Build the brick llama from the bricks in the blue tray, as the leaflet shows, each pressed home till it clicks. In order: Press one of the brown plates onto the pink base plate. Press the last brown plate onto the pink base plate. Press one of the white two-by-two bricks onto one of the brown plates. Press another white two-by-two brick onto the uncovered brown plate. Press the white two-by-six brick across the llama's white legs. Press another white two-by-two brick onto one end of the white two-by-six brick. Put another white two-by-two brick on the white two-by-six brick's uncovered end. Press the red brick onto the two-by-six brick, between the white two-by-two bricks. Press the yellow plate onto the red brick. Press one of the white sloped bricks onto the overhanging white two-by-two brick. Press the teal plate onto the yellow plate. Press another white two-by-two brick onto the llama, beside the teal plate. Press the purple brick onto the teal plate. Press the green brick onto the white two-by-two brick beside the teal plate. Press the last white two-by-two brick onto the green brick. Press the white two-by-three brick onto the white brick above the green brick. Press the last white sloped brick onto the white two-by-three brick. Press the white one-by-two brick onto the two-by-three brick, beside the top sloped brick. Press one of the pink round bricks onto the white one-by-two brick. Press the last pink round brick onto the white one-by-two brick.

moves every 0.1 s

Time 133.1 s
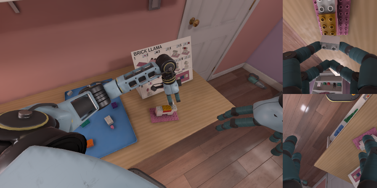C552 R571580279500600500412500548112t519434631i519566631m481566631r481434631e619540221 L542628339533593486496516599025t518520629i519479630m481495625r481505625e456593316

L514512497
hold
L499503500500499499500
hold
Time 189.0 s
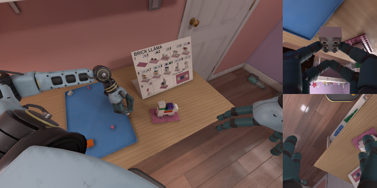C552 R571580279500600500412500548112t519434631i519566631m481566631r481434631e619541222 L482630326544585473550502587025t518521629i519480630m481495625r481505625e395565302

L584463514502464498500
L583462514501464496500
L582464514501465494500
L576468512500467493500
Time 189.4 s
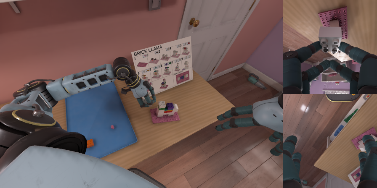C552 R571580279500600500412500548112t519434631i519566631m481566631r481434631e619541221 L513617333554584497506500600025t518521629i519480630m481495625r481505625e410582309

L558483508500475493500
L538498505500483495500
L518505502
L507505500
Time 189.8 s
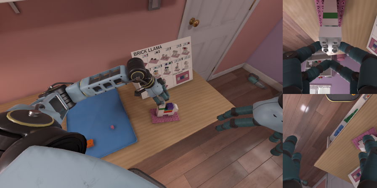C552 R571580279500600500412500548112t519434631i519566631m481566631r481434631e619541221 L526615335558581507487501599025t518521629i519480630m481495625r481505625e422589313

L501502499501499499500
Li500539477
hold
hold
L500506499499501500500
